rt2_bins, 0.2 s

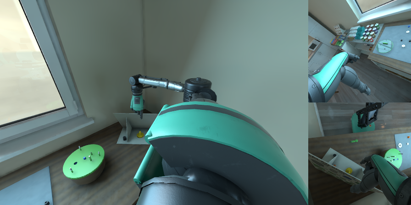R 334 -642 312, 16 -57 -81, -24 77 -59, 56, tips 15 0 125, 15 98 126, 6 43 75, -10 40 66, -21 39 60. L 389 428 432, 0 0 -100, -86 -51 0, 96, tips 15 12 123, 21 -106 124, 4 -106 125, -13 -107 122, -28 -104 102. Base. Head -69 28. Camera 37 -85 712, 31 -82 -48, -93 -36 1

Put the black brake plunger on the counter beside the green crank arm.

0 123 125 131 133 131 104 140 128 132 128 128 122 128 128 128 128 128 128 128 128 128 128 128 128 128 128 128 128 0 128 128 128 128 128 128 128 128 128 128 128 128 128 128 128 128 128 128 128 128
